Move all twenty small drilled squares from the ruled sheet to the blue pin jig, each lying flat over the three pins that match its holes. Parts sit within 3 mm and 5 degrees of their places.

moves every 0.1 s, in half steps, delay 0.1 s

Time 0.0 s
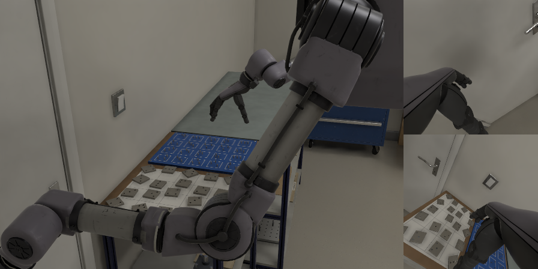C524 R517632577500600500405500530096t515488623i526605624m505606625r484606622l460602603e618561583 L400656397500600500595500470096t515512623i526395624m505394625r484394622l460398603e504605388

hold
Lm500502500
Lm500519499r501511501l500502501
Lm500544485r504542494l505524507
Lm500555462r505563467l511553495
Li500501500m500540456r503550447l512560467
Lr501521458l507537454
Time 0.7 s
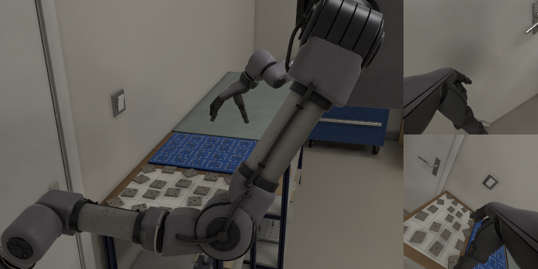C524 R517632577500600500405500530096t515488623i526605624m505606625r484606622l460602603e618561583 L400656397500600500595500470076t515512623i526395624m505448599r489451602l469440606e504605388

Lr500503480l501510466
Li500499500m500501494r500501493l499498485
Li500501501m500500495r500500495l500499494
L508498499t500497501i499508501
L522498497t500493501i499512501
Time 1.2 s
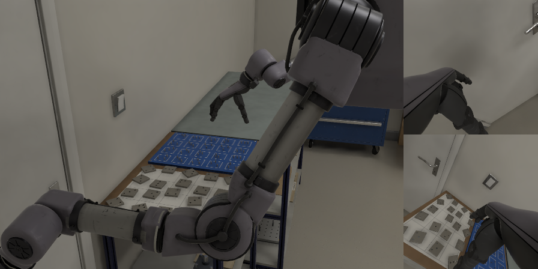C524 R517632577500600500405500530096t515488623i526605624m505606625r484606622l460602603e618561583 L400655397500600500595500470071t515512623i526396625m505457575r489460567l473462561e504605388

L545498495t500490501i499512500
L566494494t500489500i499510495
L585492490t500490498i499510491
L599490487t500490493i500505494
L606490489t500494494i500503495
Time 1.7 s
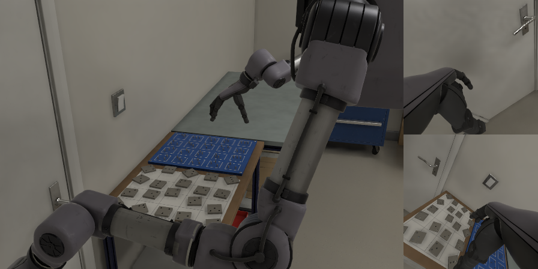C524 R517632577500600500405500530096t515488623i526605624m505606625r484606622l460602603e618560583 L417654395499600500595500470045t515496623i524417619m505457574r489460566l473462560e517610380

L604490490t500495493
L608490488t500497501i500504499r500500499l500500499
L606490487t500491500i499509498m500500497r500500497l500500498
L606490487t500498500i500501500m500499500r500500499l500500499
L608490488t500501496i500496500m500500501r500500501l500500501
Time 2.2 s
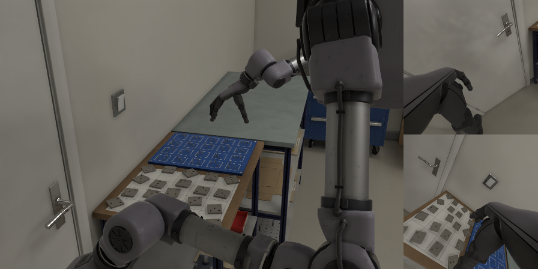C524 R517632577500600500405500530096t515488623i526605624m505606625r484606622l460602603e618560583 L446650392499600500595501470031t515486618i523424615m505457573r489460565l473462559e544607361

L606490487l500500501
L607490486
L602490488
L588492491
L568492494
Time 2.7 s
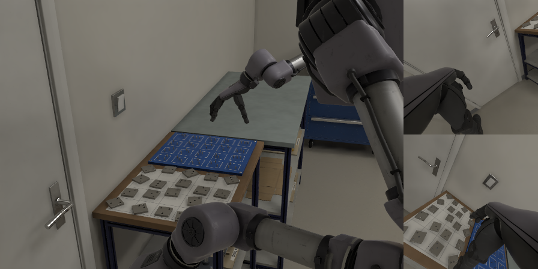C524 R517632577500600500405500530096t515488623i526605624m505606625r484606622l460602603e618560583 L474648389499600500595500470037t515489615i524418616m505457574r489460566l473462559e566589341

L547496495
L525498498
L509500501
hold
L500500500
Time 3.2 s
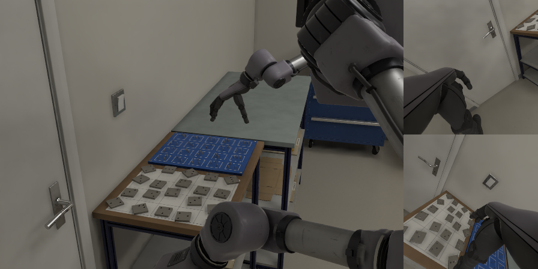C524 R517632577500600500405500530096t515488623i526605624m505606625r484606622l460602603e618561583 L483647388500600500595500470037t515489615i524418616m505457574r489460566l473462559e571578335

hold
hold
R500504500e500504500 L500506500e499504498
R500516500e500516500 L500518500e500516500
R500532500e500534500 L500532500e500532500
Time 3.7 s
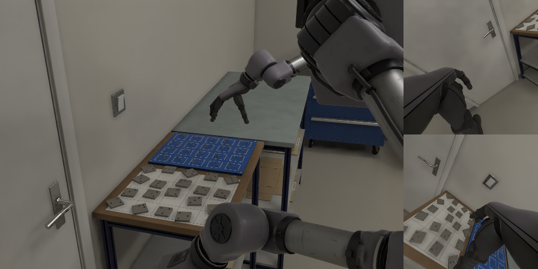C524 R517633577500600500405500530096t515488623i526605624m505606625r484606622l460602603e618561583 L483648388500600500595500470037t515489615i524418616m505457574r489460566l473462559e571578334

R500546500e510574480 L500544500e504546505
R500554500e517610458 L500554500e512560515
R499550498e511588471 L500550500e508554512
R498542501e503554490 L500542500e501544504
R498538501e499538503 L499538503e499538496
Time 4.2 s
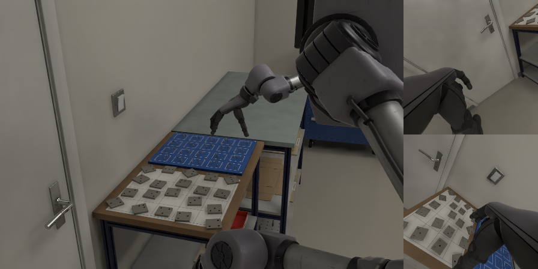C524 R517646577500600500405500530096t515488623i526605624m505606625r484606622l460602603e621580577 L483660388500600500595500470037t515489615i524418616m505457574r489460566l473462559e573591337

R500540500e499538504 L500540500e499540496
R500540500e499536504 L500540500e499538496
R500538500e497528510 L500538500e496536495
R500530500e480474541 L500528500e488522483
R500516500e483466536 L500514500e488510485
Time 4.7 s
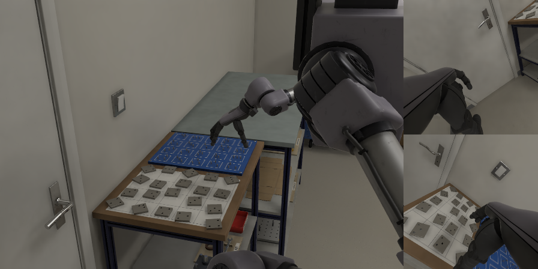C524 R517656577500600500405500530096t515488623i526605624m505606625r484606622l460602603e620590578 L483671388500600500595500470037t515489615i524418616m505457574r489460566l473462559e572601336

hold
hold
hold
hold
R500500500
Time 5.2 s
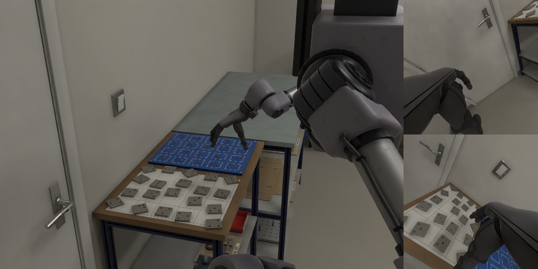C524 R517657577500600500405500530096t515488623i526605624m505606625r484606622l460602603e618585583 L483671388500600500595500470037t515489615i524418616m505457574r489460566l473462559e571602334

B501498498
B504492494
B507485488
B510478483
B513472478
B516466473
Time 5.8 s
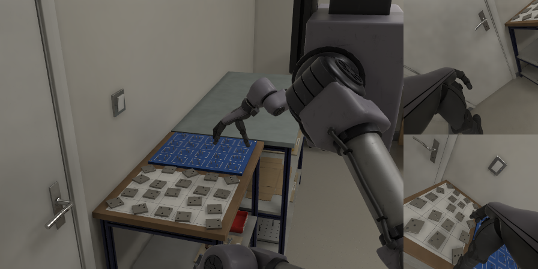C524 R520657585500600500406500533096t515488623i526605624m505606625r484606622l460602603e622586588 L480671397500600500594500467037t515489615i524418616m505457574r489460566l473462559e566602340

B518461468
B520456464
B522451460
B525446457
B526443455
